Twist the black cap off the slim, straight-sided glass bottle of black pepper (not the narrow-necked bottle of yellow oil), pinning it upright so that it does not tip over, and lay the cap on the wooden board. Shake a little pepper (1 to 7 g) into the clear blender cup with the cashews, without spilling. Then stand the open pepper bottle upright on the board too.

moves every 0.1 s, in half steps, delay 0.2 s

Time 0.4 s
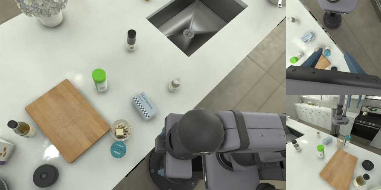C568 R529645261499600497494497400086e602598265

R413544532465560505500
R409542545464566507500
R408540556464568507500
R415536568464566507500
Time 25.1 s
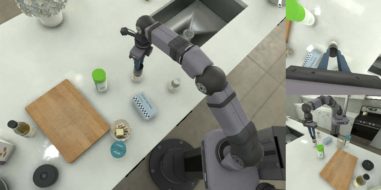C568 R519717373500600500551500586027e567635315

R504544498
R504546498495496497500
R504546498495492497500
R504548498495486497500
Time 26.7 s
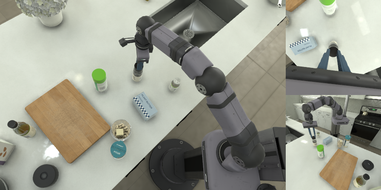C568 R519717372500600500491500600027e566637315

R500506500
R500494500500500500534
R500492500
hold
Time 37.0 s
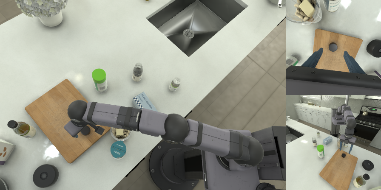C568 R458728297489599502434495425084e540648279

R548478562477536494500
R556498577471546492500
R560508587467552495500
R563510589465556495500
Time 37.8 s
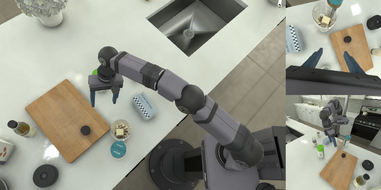C568 R480718325488595471404482480084e552642303

R569484583463554501500
R571480584463554504500
R569476583466552508500
R573472581467550509500
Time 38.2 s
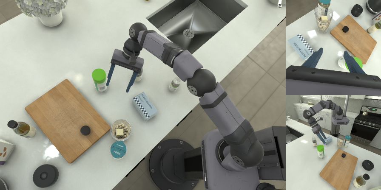C568 R496716343471584454405482527084e564644318

R575470578467548509500
R576468576468546512500
R576472573469544513500
R568488563475538512500
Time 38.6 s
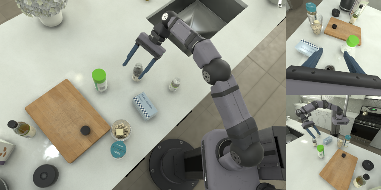C568 R512710361447568450425489565084e580646329

R554512552479530510500
R535546534486520507500
R520574521493510503500
R509584508497504501500
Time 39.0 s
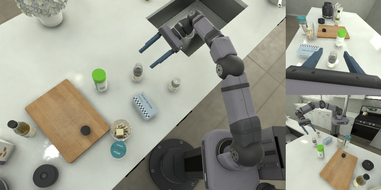C568 R527707375427553456448498585084e594649335

R502580501
R500562500
R499540502
R499520502
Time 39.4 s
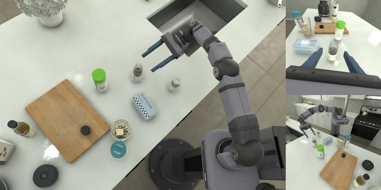C568 R529724378424550458452501588084e596661338

hold
hold
hold
R493504495
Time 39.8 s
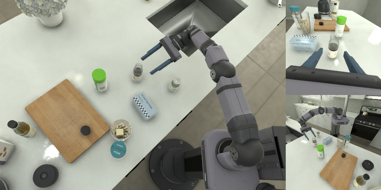C568 R529730378424550458452500588084e595665339

R485510490
R472518484
R462524481
R455530477
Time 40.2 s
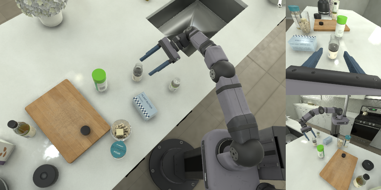C568 R527731377424550458452501588084e595665338

R452532475
R456528475
R465522481
R476516486
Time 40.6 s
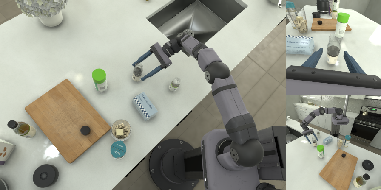C568 R517738372424550458452501587084e589665337

R486512493
R493506495
hold
hold
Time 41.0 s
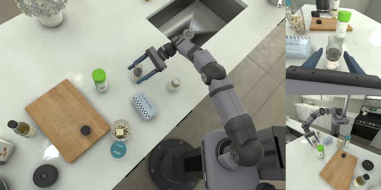C568 R512741369424550458452500587084e586666336

R500500500500500500460
R500500500500500500460
R500500500500500500460
R500500500500500500460
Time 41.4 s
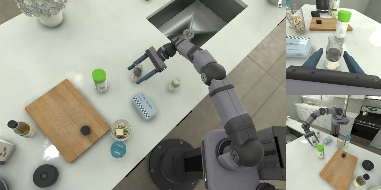C568 R512741369424550458452500588066e586666336

R500498500500500500490
R500490500500500500490
R500480500500500500490
R500466500
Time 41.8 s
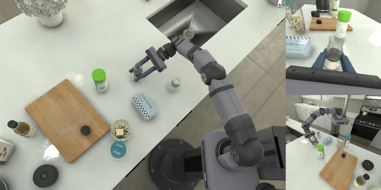C568 R512741369424550458452500588048e586666336

R500456500
R500462500
R500474500
R500486500
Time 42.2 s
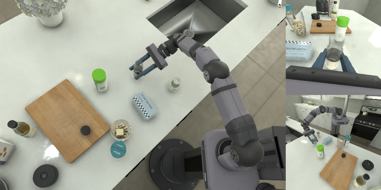C568 R512733369424550458452500588048e586660335

hold
hold
hold
R492496490503496502500
R480492476508490506500
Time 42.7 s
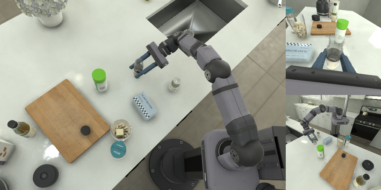C568 R512731369424550458452500588048e586658335

R460486459514482512500
R447480442519474515500
R436474423522468517500
R430470411526464522500
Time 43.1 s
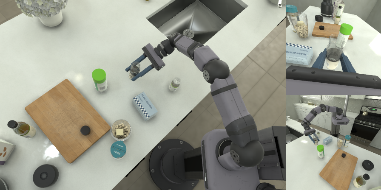C568 R506729362426549454443490582048e583656334

R432470405526462525500
R437470401524462526500
R442470400524462526500
R447470396522462527500
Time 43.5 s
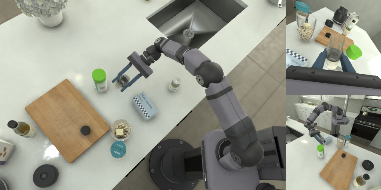C568 R491722343432547444428465560048e574650327

R452470392521464529500
R456470390521464529500
R463470390521464529500
R469472389519464530500
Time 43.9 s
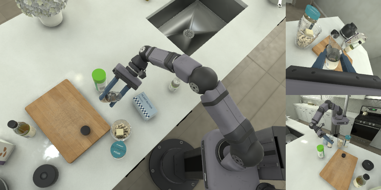C568 R479716319439544434425442530048e565645319

R475474398517468528500
R481478414513472523500
R488484439509480518500
R494490462507488512500
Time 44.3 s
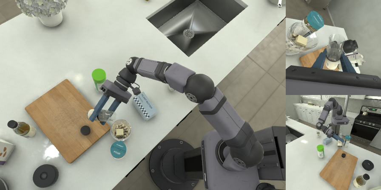C568 R473711299447542426434425505048e559639309

R497494483502494504500
hold
hold
R502500501
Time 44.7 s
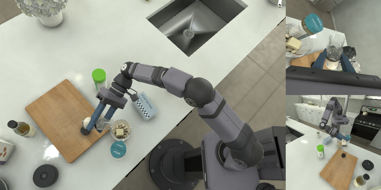C568 R471708289452541423441420494048e557637305

hold
R501498503503500507500
R503500514505500528500
R504500522509500550500
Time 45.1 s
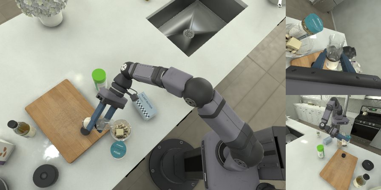C568 R471708289452541423441419494048e556638305

R503498517512500564500
R502494504513500569500
R504492498513500567500
R507488500513500562500
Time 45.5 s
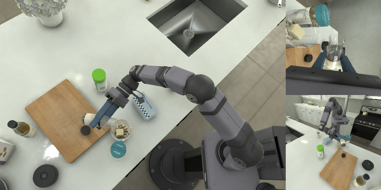C568 R472708292439525425476404487048e558638308

R510480500512500554500
R511476498510500546500
R509480497506500533500
R507486497504500522500
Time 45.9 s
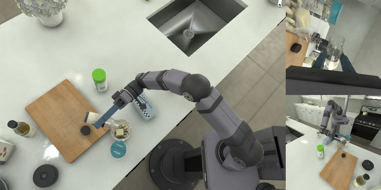C568 R474705292432503427519404479048e558643311

R506492499
R504494501502500508500
R511484498505500525500
R518474495507500539500
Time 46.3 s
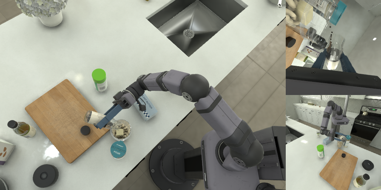C568 R475702292432495427533409476048e558645312

R514482497505500528500
R502498501501500503500
R483524503493500464500
R476534503490500447500
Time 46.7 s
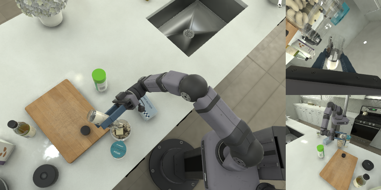C568 R478698291434485426550418472048e557647313

R498502499499500494500
R519470496508500544500
R518474498507500539500
R503496499501500506500
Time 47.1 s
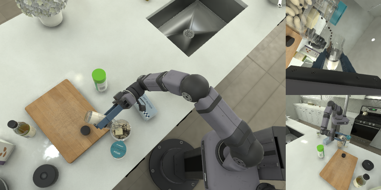C568 R476701291433491426540412474048e558645312

R483526503493500461500
R473542504486500435500
R482530505491500453500
hold
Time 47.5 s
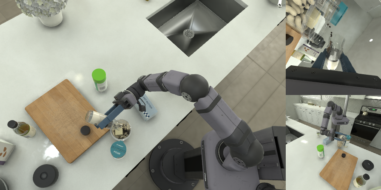C568 R475702292432495426533409476048e557646312

hold
hold
hold
hold
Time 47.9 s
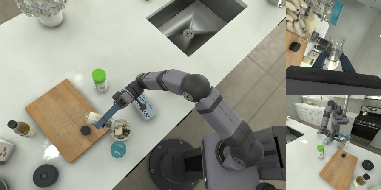C568 R474705292432503427519404479048e558644311

hold
hold
hold
hold
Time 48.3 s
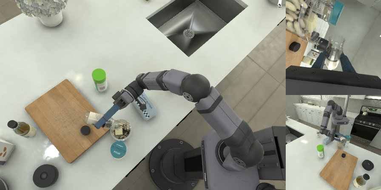C568 R474705292432503427520404479048e558644311

hold
hold
hold
hold
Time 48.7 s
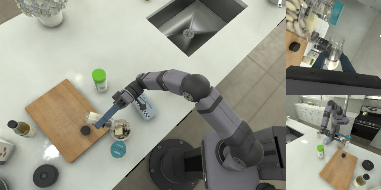C568 R474705292432503427520404479048e558644311

hold
hold
hold
hold
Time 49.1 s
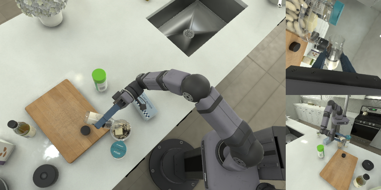C568 R474705292432503427520404478048e558644311

hold
hold
hold
hold
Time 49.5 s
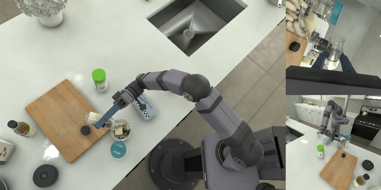C568 R474705292432503427520404479048e558644311

hold
hold
hold
hold
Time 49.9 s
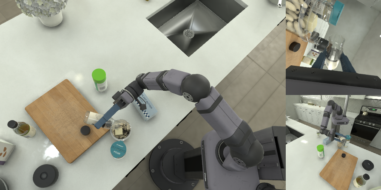C568 R474705292432503427520404478048e558644311

hold
hold
hold
hold
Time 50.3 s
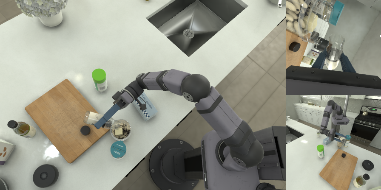C568 R474705292432503427520404478048e558644311

hold
hold
hold
hold
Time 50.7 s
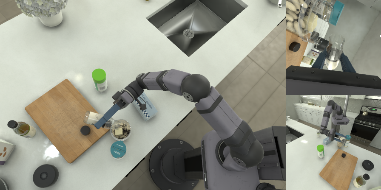C568 R474705292432503427520404478048e558644311

hold
hold
hold
hold
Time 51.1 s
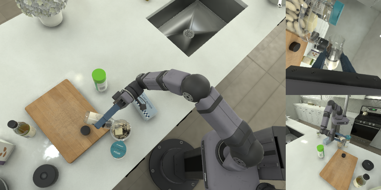C568 R474705292432503427520404478048e558644311

hold
hold
hold
hold
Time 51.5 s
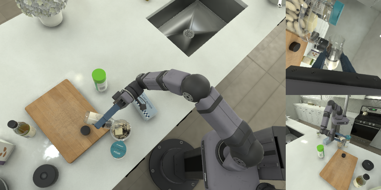C568 R474705292432503427520404478048e558644311

R498502499498500492500
R496506499496500481500
R496508499494500467500
R494512501491500453500
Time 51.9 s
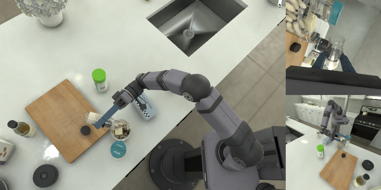C568 R473705292432505427515403479048e558644311

R496512499488500439500
R496510499486500432500
R489510502484506431500
R476514503481514432500
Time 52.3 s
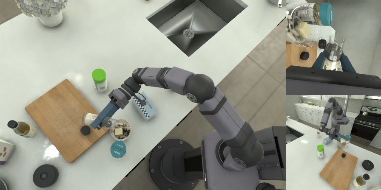C568 R472708292438525425477404487048e559639309

R453522505476526435500
R432532504471540439500
R415538505467552446500
R403540507466560450500
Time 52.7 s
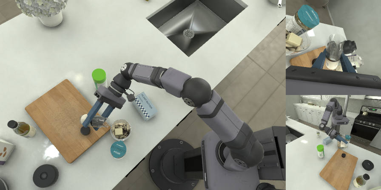C568 R465712293445542428433426508048e556639306

R402540508462564452500
R405538508459566457500
R415538507460562463500
R428538506461556469500
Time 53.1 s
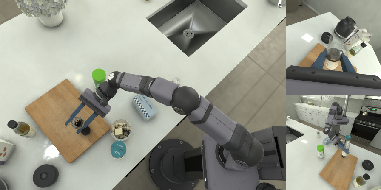C568 R444720294434548442425463555048e549647302

R446542504470546477500
R464544502479532485500
R482540502488518492500
R493532503495508497500
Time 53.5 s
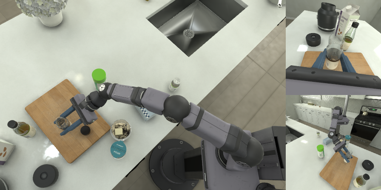C568 R430729295425550456447495585048e544655297

R499520502
R500510500
hold
hold
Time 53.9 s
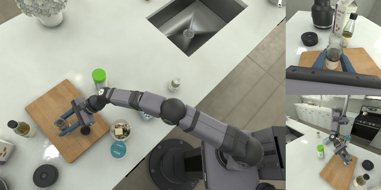C568 R428735295424550459452500588048e542661296

hold
hold
R501502498498500499536
hold
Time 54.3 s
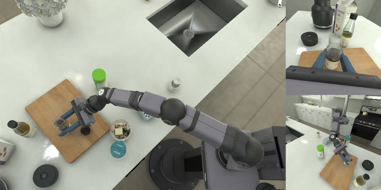C568 R428735295424550459452500588048e542661296

R500500500
hold
R502498501
R508496506
